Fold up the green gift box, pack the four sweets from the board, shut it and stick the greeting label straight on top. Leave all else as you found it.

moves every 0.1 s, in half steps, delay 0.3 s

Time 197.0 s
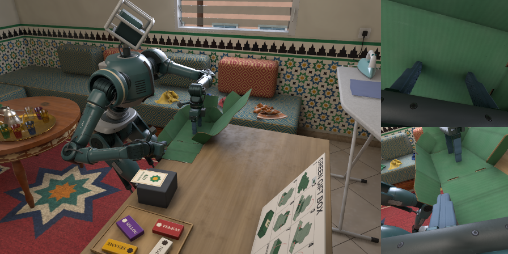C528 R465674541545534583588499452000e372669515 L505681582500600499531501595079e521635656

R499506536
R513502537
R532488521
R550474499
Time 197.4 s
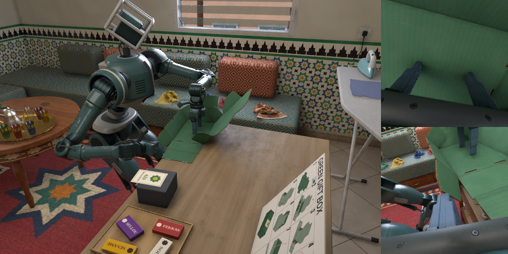C528 R457677547545534583588499453000e362668523 L505681582500600499532501595079e521635656

R566468493
R572466500
R567470516
R560476533 L496522502
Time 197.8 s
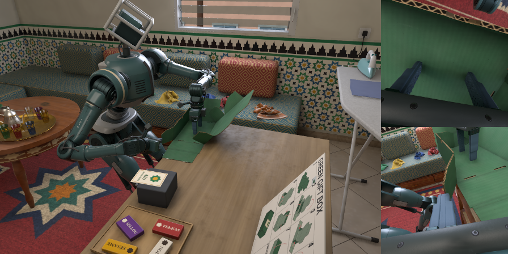C528 R463674548544534583588500453000e365669520 L506680582501600499531501595079e521635656

R548482549
R537496558
R525502558
R514504549
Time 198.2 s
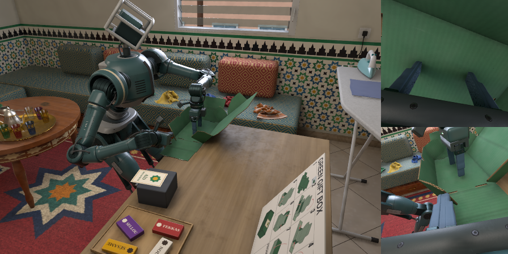C528 R475667551545534583588499453000e378670513 L506681582501600499532501595080e521635656

R506504529
R503500507
R500496476
R496492450
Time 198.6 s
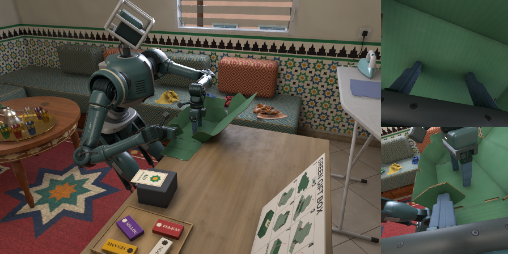C528 R479668563544534583588500453000e384673514 L506681582501600499532501595080e521635656

R487496439502502501500e482490494
R478500442503506500500
R473504456505512496500
R469508471506520495500
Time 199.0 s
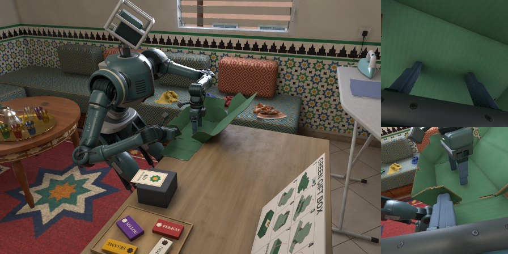C528 R479666556544534583588500453000e384672513 L506681582501600499532501595080e521635656

R465512480509528494500
R461514479510532493500
R464518482511532491500
R471522486510528490500
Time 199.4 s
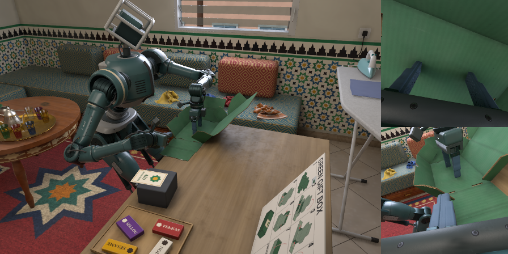C528 R472667548554530579582499443000e374671517 L506681582501600499532501595080e521635656

R480530490510526490500
R487540493511524488500
R496556499513522485500
R500564503514522483500
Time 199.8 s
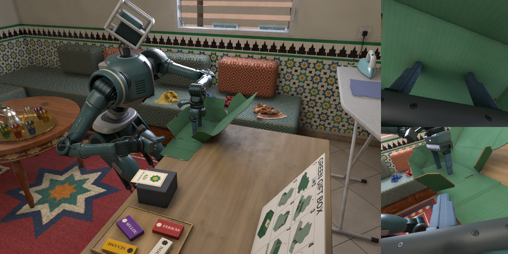C528 R465671545572520566568499427000e358673534 L506681582501600499532501595080e521635656

R502560504512520484500
R502546504509516487500
R502526501
hold
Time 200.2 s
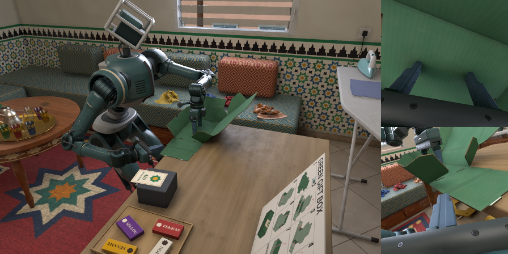C528 R464682545584505554554500416000e355677554 L506681582501600499532501595080e521635656

R501502498
hold
R502500501
R498494503495496506500
